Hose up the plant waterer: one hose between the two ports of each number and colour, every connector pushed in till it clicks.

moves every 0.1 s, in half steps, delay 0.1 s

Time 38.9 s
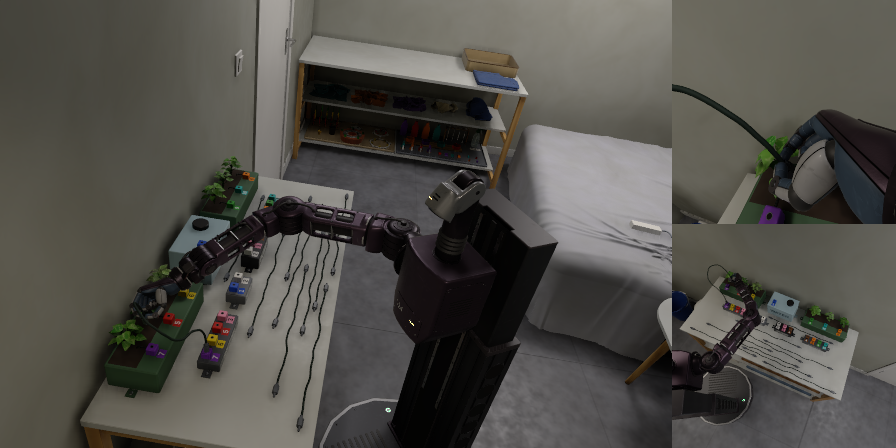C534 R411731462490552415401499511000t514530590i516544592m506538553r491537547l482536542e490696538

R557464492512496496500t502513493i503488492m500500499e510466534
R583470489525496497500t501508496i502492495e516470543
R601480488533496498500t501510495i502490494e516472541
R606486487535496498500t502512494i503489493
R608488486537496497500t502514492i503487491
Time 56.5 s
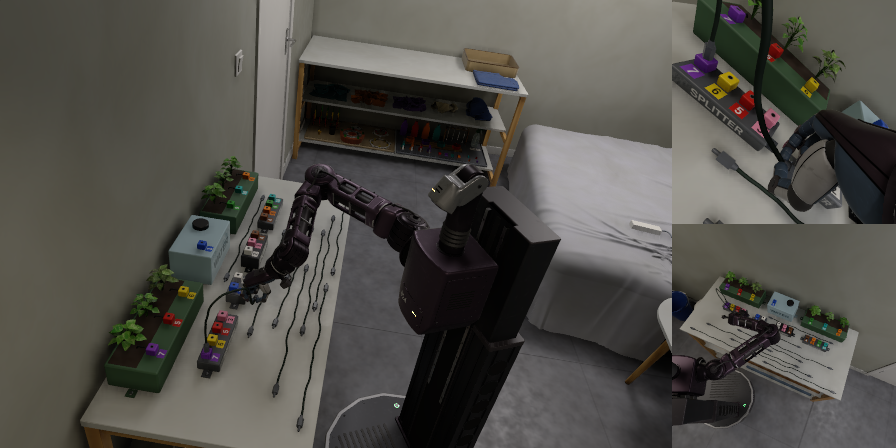C534 R472750507500600494400500505000t515530590i516544591m505538553r492535547l482535543e510686572

B506487531
B503493515
hold
hold
hold
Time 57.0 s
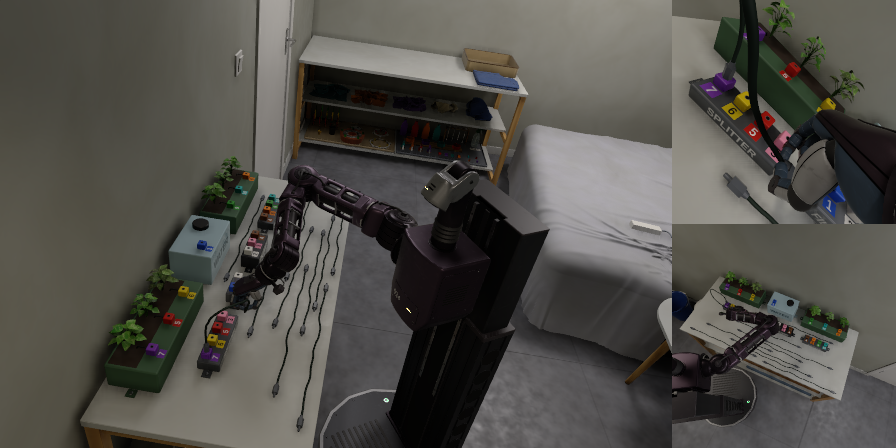C534 R467750499500600494400500495000t515530590i516544591m505538553r492535547l482535543e498686567

hold
R501476503492502499500
R501450503483502500500
R500420504472504500500
R495406502466506500500
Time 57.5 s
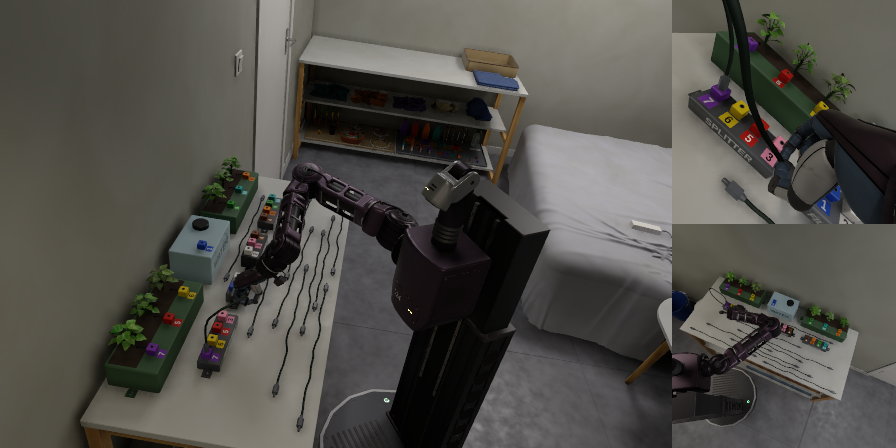C534 R467744499500599487400500496000t515530590i516544591m505538553r492535547l482535543e501686570

R473408492460506499500
R446424479460506499500
R422454468461506500500e496494494
R409480458461506500500e483496478
R403498456461506502500
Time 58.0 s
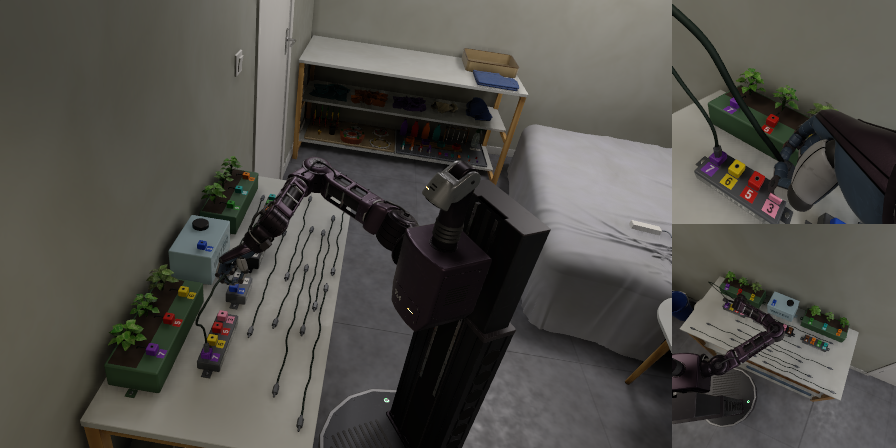C534 R457726495500590457400500501000t515530590i516544591m505538553r492535547l482535543e506684577

R401504455461506502500
R403506456460506504500
R404504454460506504500
R404506454460508504500
R405508452462508505500e463524430
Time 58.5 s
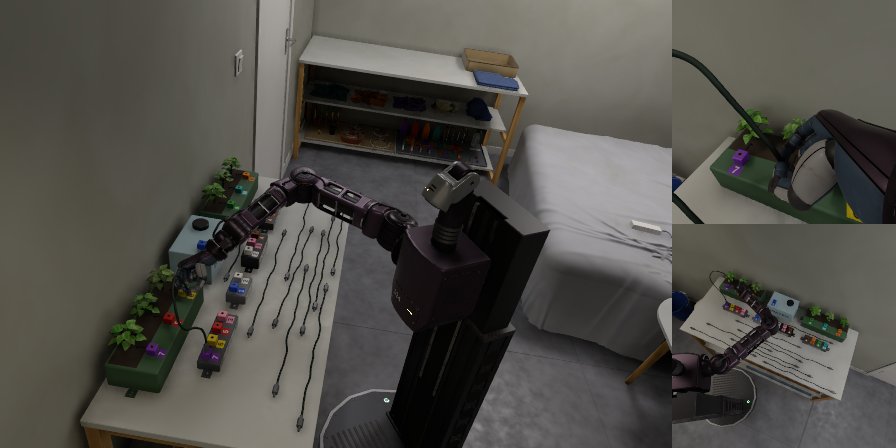C534 R430725482496568427400500506000t515530590i516544591m505538553r492535547l482535543e498687566

R415518443466506504500
R429526434475504503500
R455534433486504503500e477544420
R479532445495502502500e486540441
R493532463
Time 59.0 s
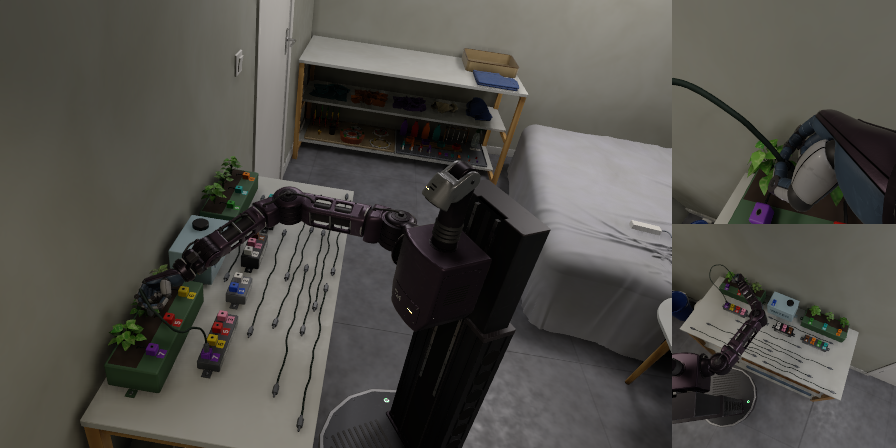C534 R412729467491550414401499510000t515530590i516544591m505538553r492535547l482535542e490694547

R497532473
R499528487
hold
hold
hold
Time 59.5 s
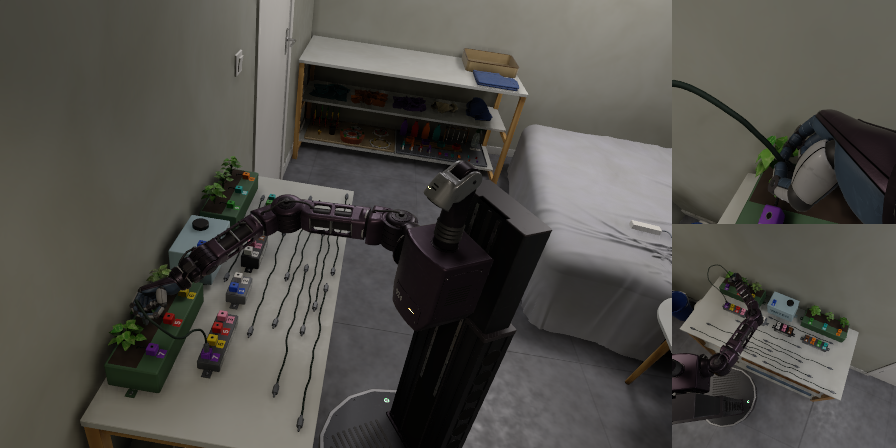C534 R412731463490552415401498510000t515530590i516544591m505538553r492535547l482535542e488697541

R503504499
R509486499497498497500
R534472496504496495500
R568464490516496498500t502515492i503486490r500501499
R598468486529496498500t501512494i502488493
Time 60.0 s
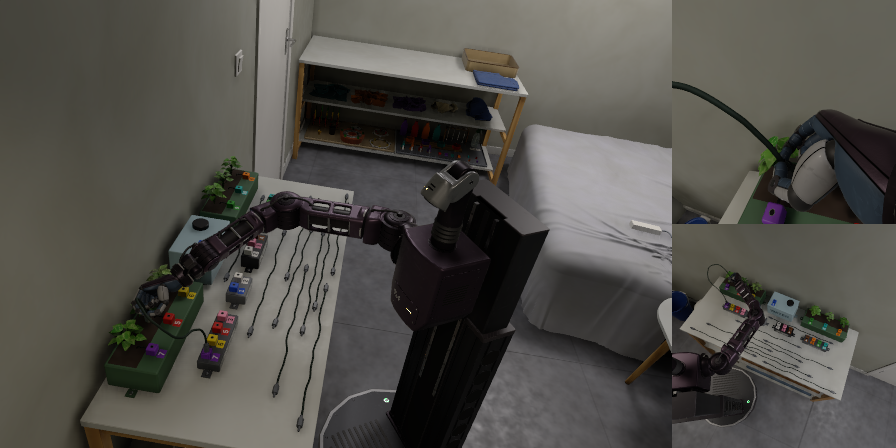C534 R413729463492553415401500510000t515530590i516544591m505538553r492535547l482535542e489695543

R615478486535494498500t501513493i502487491
R619484486539494498500t502515492i503486490e508454523
R622488485542492497500t502517490i503484488
R622488485544494498500
R620488489542492497500
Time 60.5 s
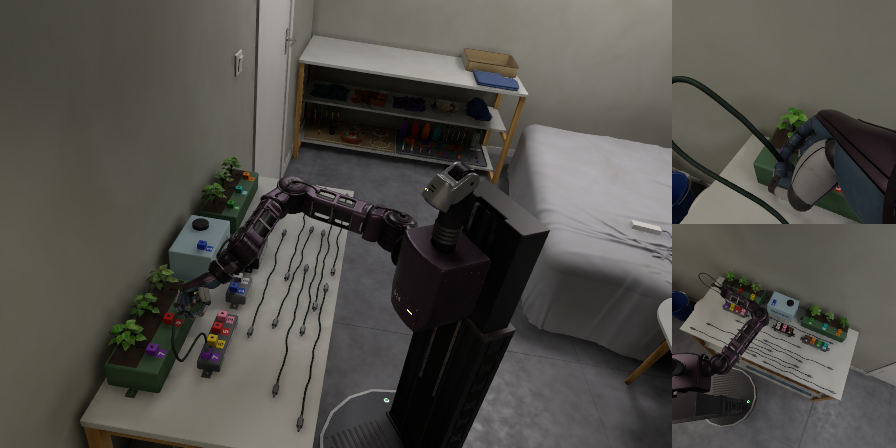C534 R443723460496577436400499505000t515530590i516544592m505538553r492536547l482535542e491687550

R613490507544492498500
R598492529542494497500e506452496
R562494545535494498500e512452509
R524498550527496497500e514458518
R502502533516498498500e511478517
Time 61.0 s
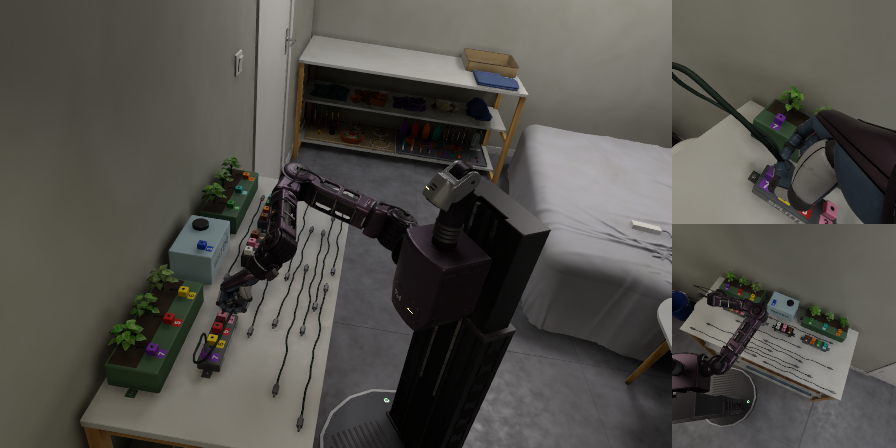C534 R465721466499593464400499500000t515530590i516544592m505538553r492536547l482535542e492676549

R499500513
hold
hold
hold
hold
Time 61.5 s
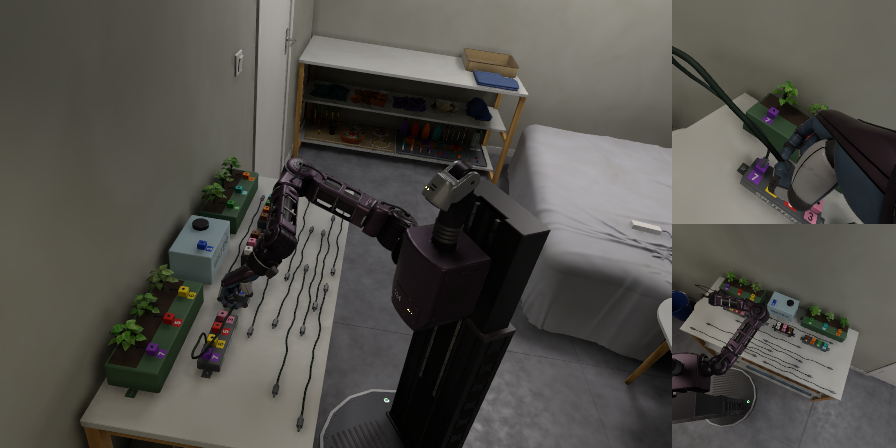C534 R464721470500595468400500500000t515530590i516544592m505538553r492536547l482535542e493673551

hold
B499502497
B498506486
B496513471
B494521456
B492527445
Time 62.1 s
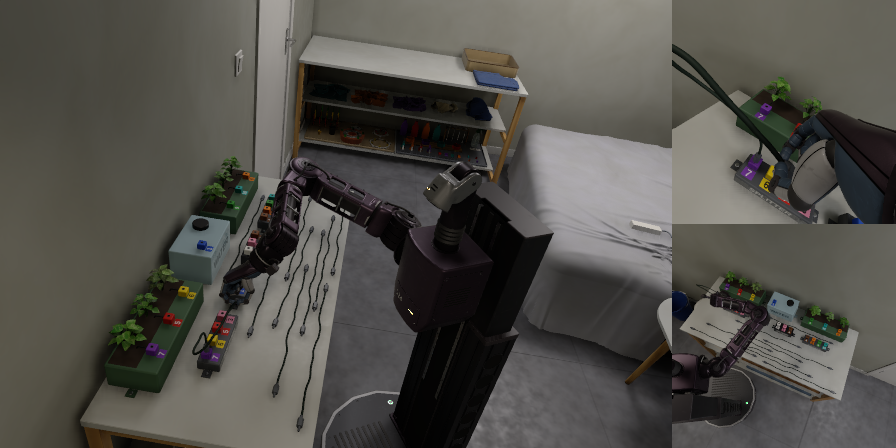C534 R465722474499595468400501506000t515530590i516544592m505538553r492536547l482535542e497673553

B491532436
B490535429
B489537424
B490536424
B491535427
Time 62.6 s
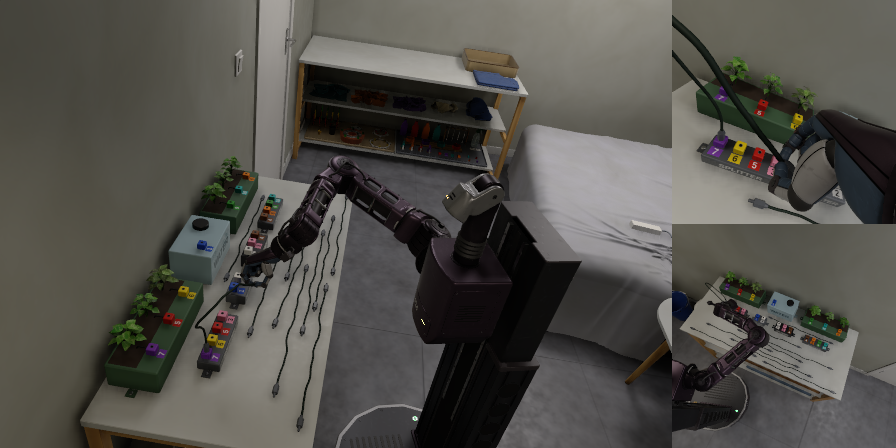C534 R473721491492595469404500527000t515530590i516544592m505538553r492536547l482535542e523673561

B491532434
B492526445
B494520458
B496513472
B498506486
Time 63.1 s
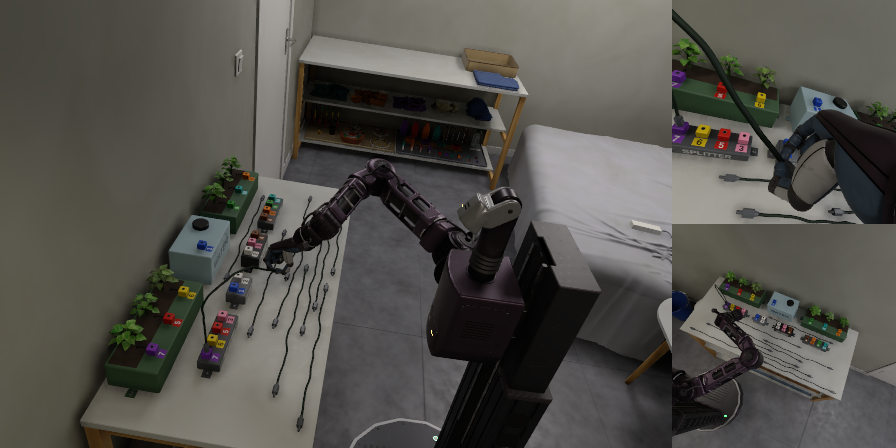C534 R485721506485595472412500548000t515530590i516544592m505538553r492536547l482535542e549673564

hold
hold
hold
hold
R499508519508498497500
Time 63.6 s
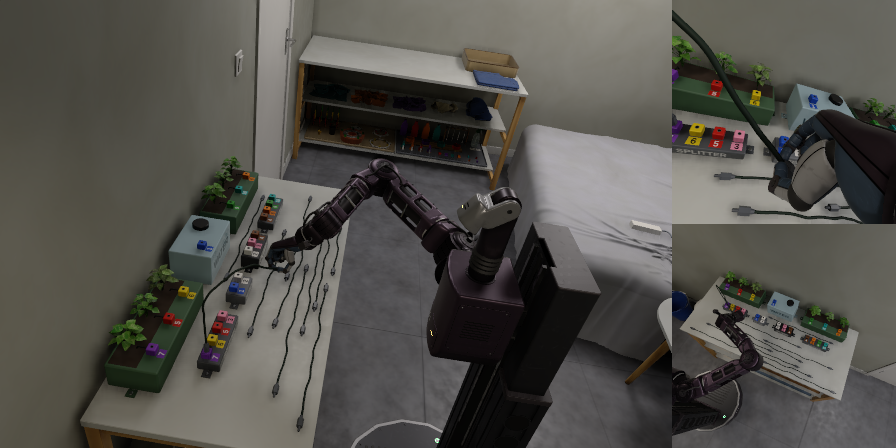C534 R486722508485595472413500550000t515530590i516544592m505538553r492536547l482535542e552673564

R493522545516498491500
R489536573525496486500
R487544589532496483500
R488548598535494481500e509508510
R487548600537494482500e504508506
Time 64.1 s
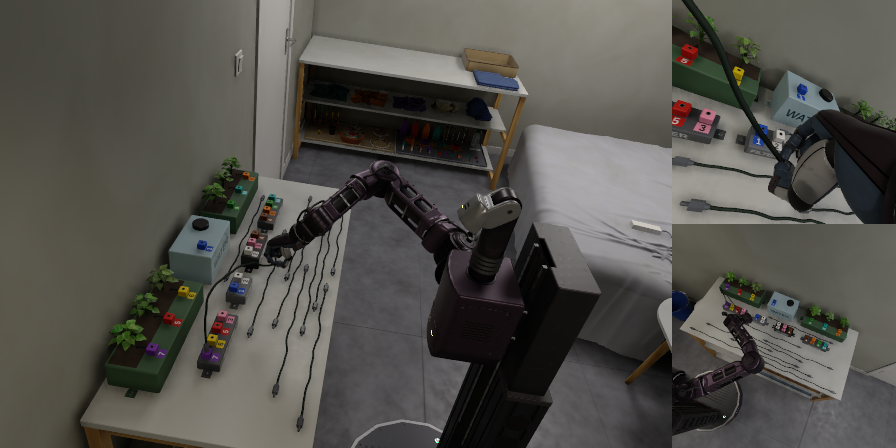C534 R484729524495599490412500547000t515530590i516544592m505538553r492536547l482535542e554675566

R485548599536494484500e499510502
R486552597536496484500
R487562589534496485500
R490574576528496487500
R495580547
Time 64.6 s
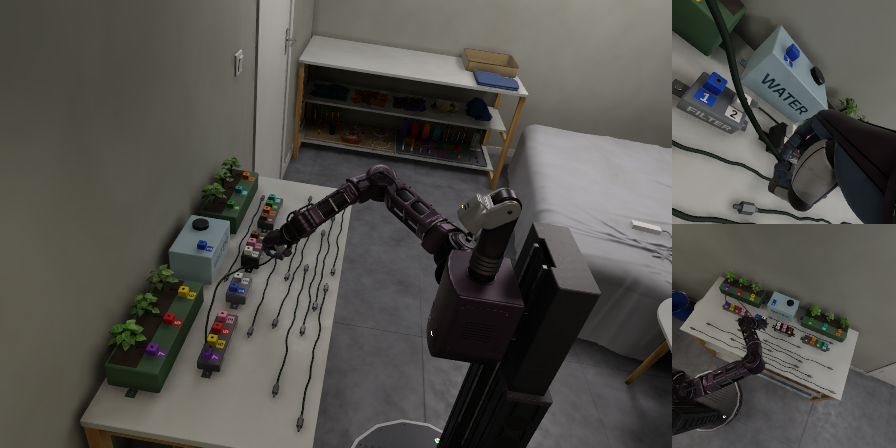C534 R481744549510598520410500543000t515530590i516544592m505538553r492536547l482535542e553679566

R498576521507498498500e484532492
R501560503502500501500e488526493
R501544496e491520495
R501526498
R503518499
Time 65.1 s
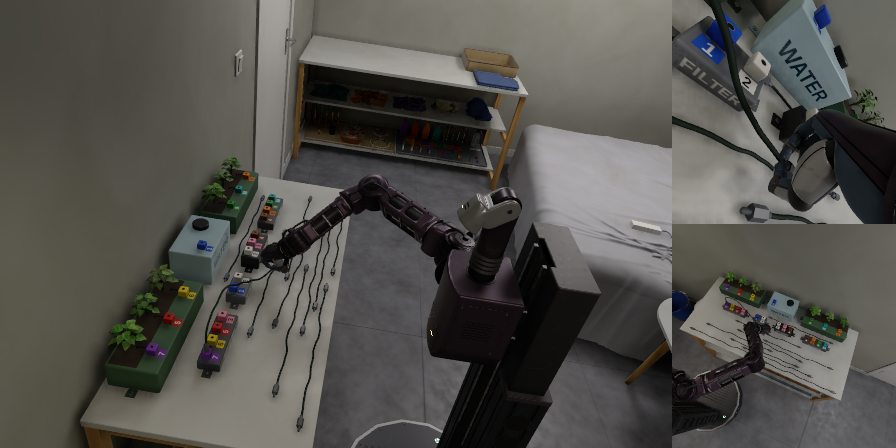C534 R480760554512596525409500542000t515530590i516544592m505538553r492536547l482535542e550686565

hold
hold
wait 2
R501498498
Rt497490506i498509504m500499505r500499505l501499504
Rt497492508i498508504m500500506
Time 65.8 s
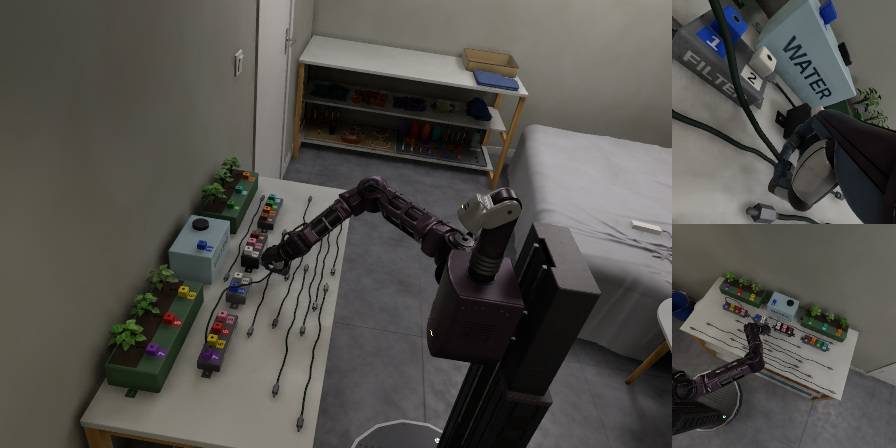C534 R480761554511596525409500542000t515530590i516544592m505538553r492536547l482535542e549688564

Rt497494508i498509505m500500506r499499505l500499505
Rt496493507i498510504m499501506r498500506l500499505
Rt494491505i501511503m499501506r498500506l500500505
Rt493489504i502511503m499502506r499500506l500500505
Rt493487503i503507503m500502507r500501506l500501505
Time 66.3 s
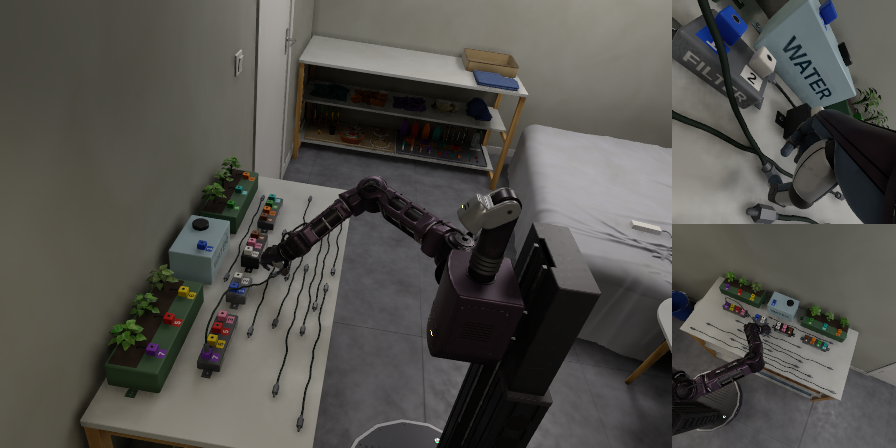C534 R480761554511596525409500542015t510519601i514557598m504538561r490535555l482533549e549688564

Rt494488502i502502502m500502507r500501506l500501505
Rt495488501i501501502m500503507r500502506l500501506
Rt496489500m500504507r500502506l500502506
Rt497489499i500502502m500504507r500503506l500502506
Rt498491498i500502502m500505506r500503506l501503506
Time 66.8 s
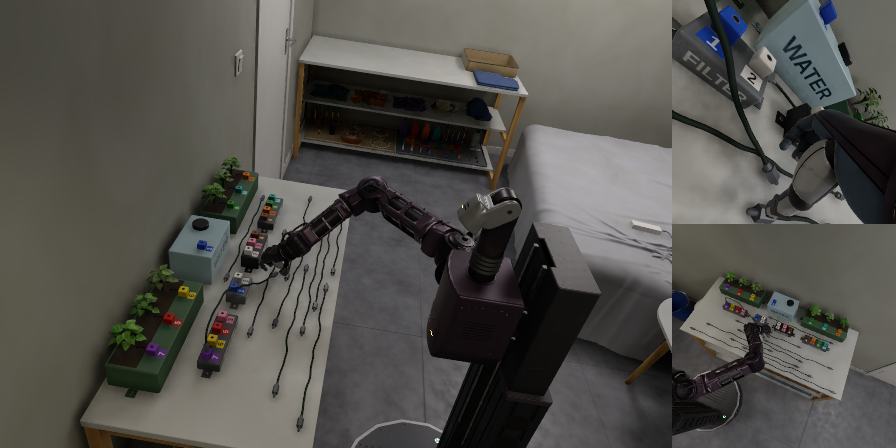C534 R480761554511596525409500542039t501501604i517564602m504541572r490537564l481534558e549688564

Ri500503501m500505506r500504506l500503505
Ri500503501m500506506r500504506l500504505
Ri501504501m500506506r500505506l500504505
Rm500507506r500505506l499504505
Ri500503501m500507505r500506506l499504505
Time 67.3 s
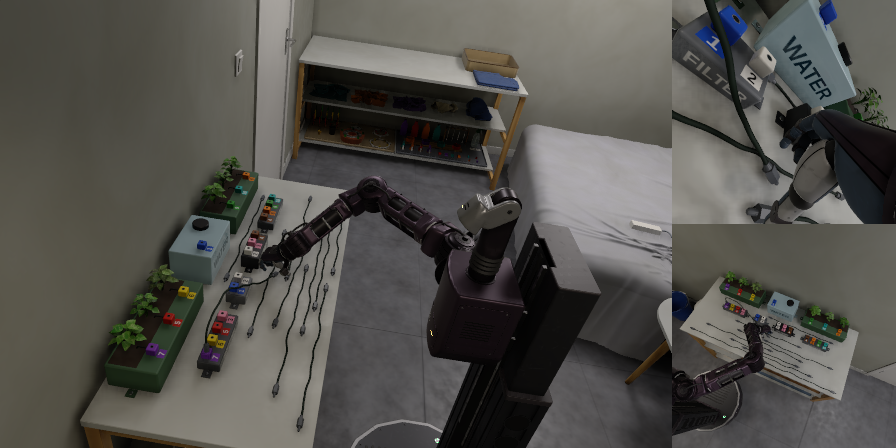C534 R480761554511596525409500542054t499492602i517569604m504549582r490542574l481539566e549688564

Ri500503501m500508505r500506506l501505504
Ri500503501m500508505r500507505l502505504
Ri500503501m500508504r500507505l502504503
Ri500503501m500507504r500508505l502503503
R501492498i500504500m500505503r500507504l501502503
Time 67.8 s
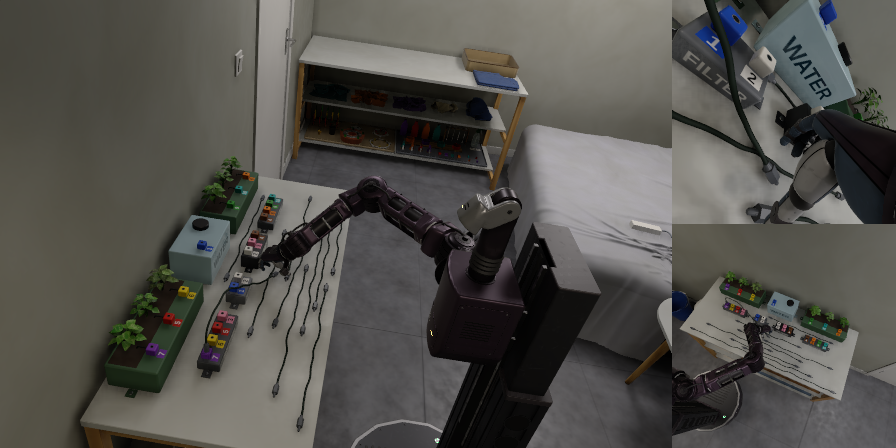C534 R480761554511596525409500542062t499492602i517574605m504561590r490552582l481546573e549688564

R501464498i500504500m500504503r500506504
R503438497i500505500m500503503r500504503l501501502
R503434497m500503503r500503503l501501502
R503450499i500504500m500503503r500502503l501502502
R501472498i500504500m500503503r500502503l501502502
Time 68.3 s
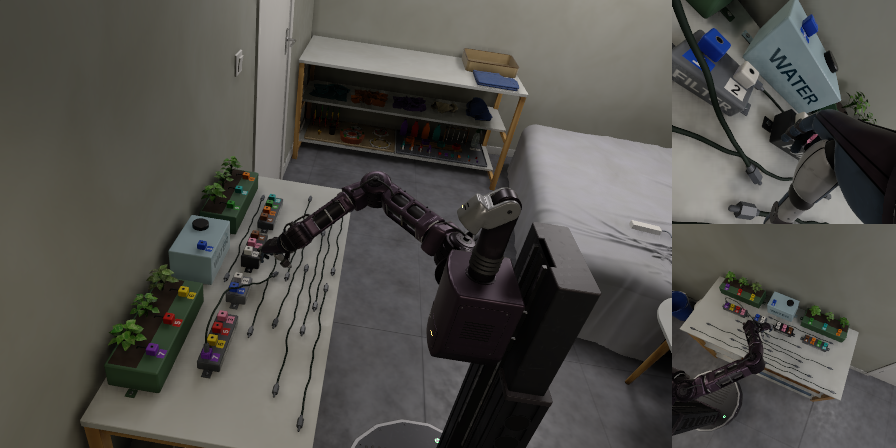C534 R480752554511596525409500542069t499492602i517581606m504567595r490560588l481548577e551683566

Rr500502503l501502502
Rm500503502r500503503l501502502
Ri500502499m499503502r500503503l501502502
Ri500503499m499503502r500503502l501502502
R500508496503500499500t511506501i495494497m500470480r501474480l501482478
R498524493508500497500t513511497i495489490m502464463r502469461l501481469
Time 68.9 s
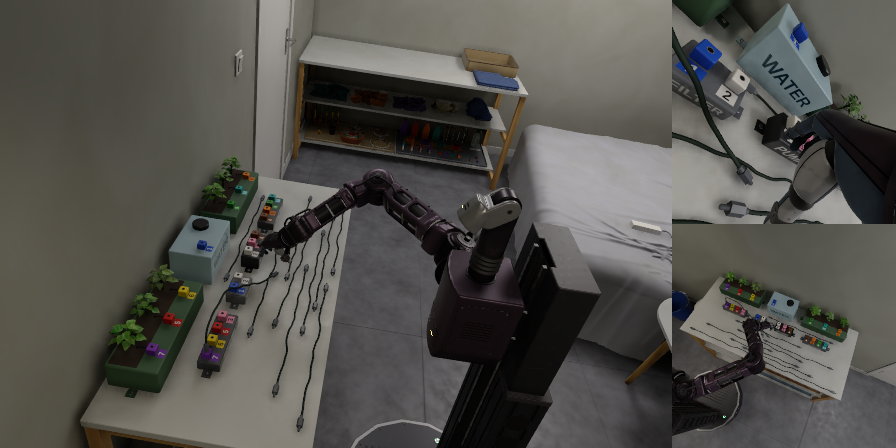C534 R480749554511596525409500542074t499492602i518584606m503573599r490565594l482552581e552682566

R497532490510498495500t512513491i496488489e476508480
R497528490510498495500t506512488i499490488
R498518493t503511490i501490493l500500496
R501508498503500499500t502512495i501490497
Rt501511498i501491499
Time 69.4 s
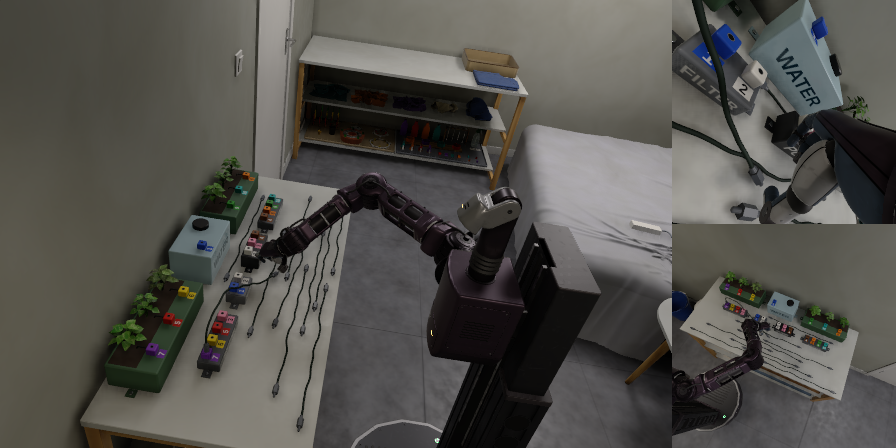C534 R480755553514594531409500542030t513509592i513568593m505537563r492534556l482533550e547684562

Rt500505500
Rt500501500i500496500
hold
Rt500501500
R503500499t500503500
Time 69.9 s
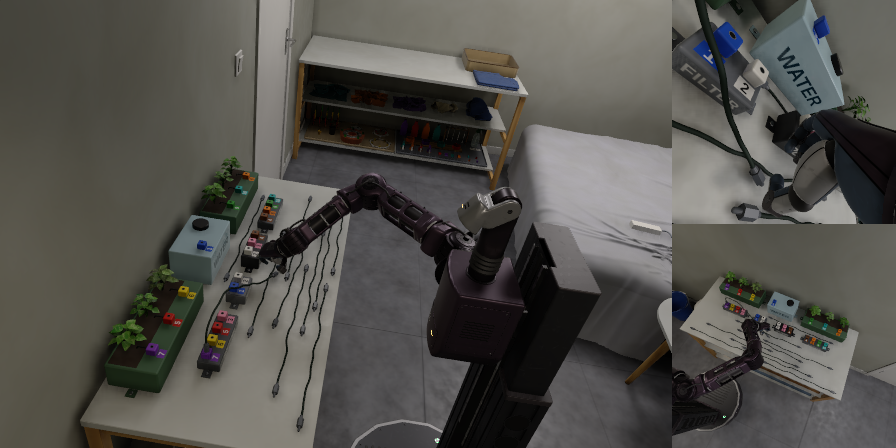C534 R480755553514594531409500542017t514518591i514558592m505537562r492534555l482533550e547684562

R502518501494500504500t500503499i501496498m500500499
R503536503489498506500t500502500i500500499m499500500
R504548506489498506500m499500500
R502546505492498503500m500500501
R502536501495500502500i500501501
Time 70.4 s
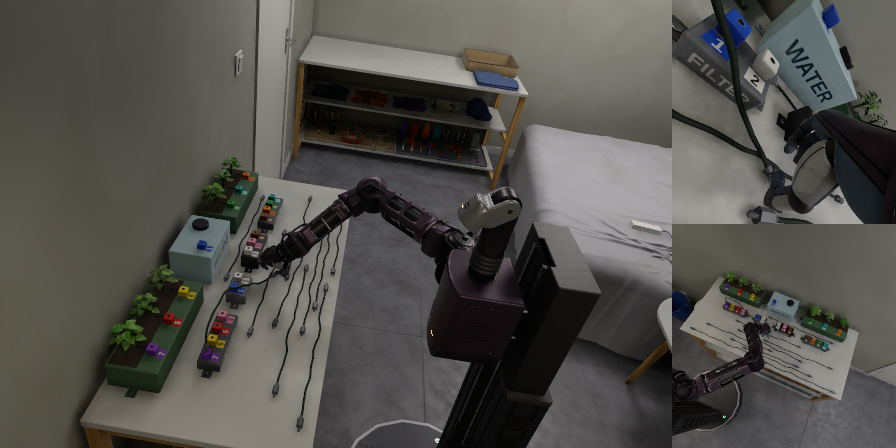C534 R480763554511596525409500541014t514521591i514557591m505537562r492534555l482533550e549688564

R501522498
R501512498
hold
R503498499
hold
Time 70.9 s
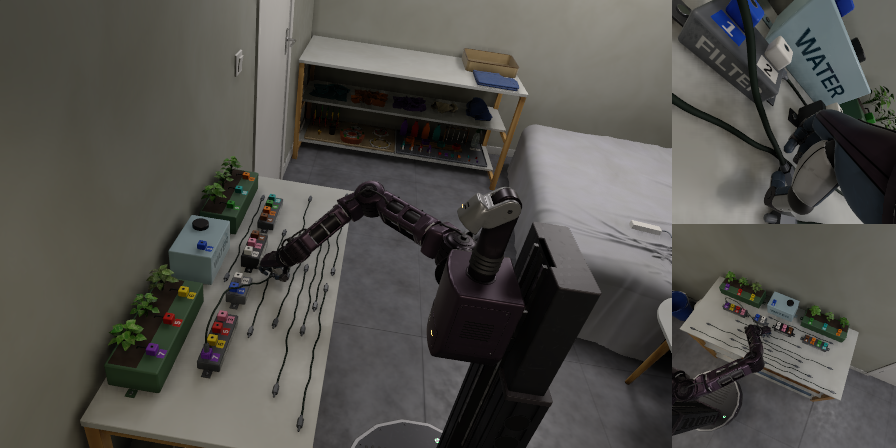C534 R480768554510597524409500541014t514521591i514558592m505537563r492534555l482533550e548691564

hold
R501498498t501505500i500495500
hold
Ri501495500
Ri500495500
Ri501495500
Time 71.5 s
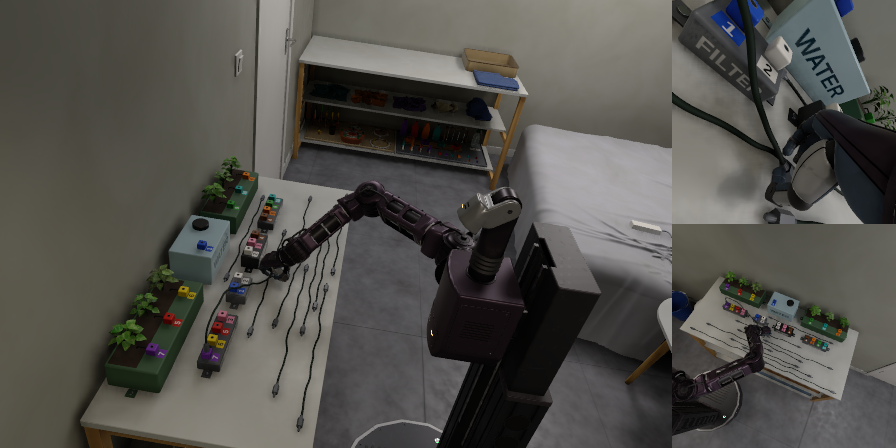C534 R480767554510597524409500541007t514525591i515554592m505537563r492534555l482533550e548691564

Rt500497500i501495500
Rt500496500i501495500
Ri501495500
Ri500495500
Rt500502499i500499499
